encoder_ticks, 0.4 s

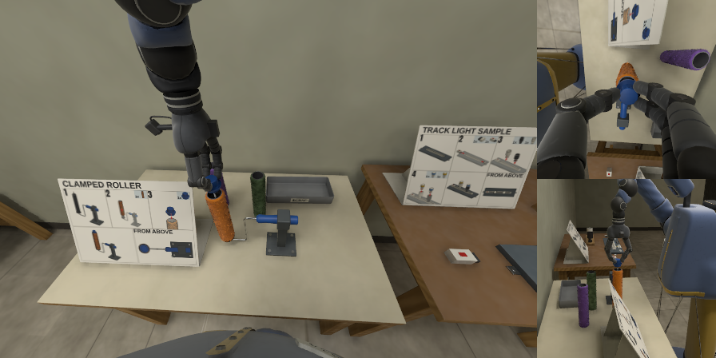R joints 141 1 -102 120 -51 38 -151, 433 210 1077, 0 0 -100, 99 14 0, 19, tips 0 -21 176, 15 20 177, -15 23 178. Torso joints 567. Camera 136 12 1387, 71 11 -69, 16 -99 0
3655,2055,883,3413,1469,2479,333,19,0,-21,176,15,20,177,-15,23,178,567

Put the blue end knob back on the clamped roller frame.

3648,2052,880,3417,1470,2468,336,4,0,-4,169,15,9,174,-15,6,172,567
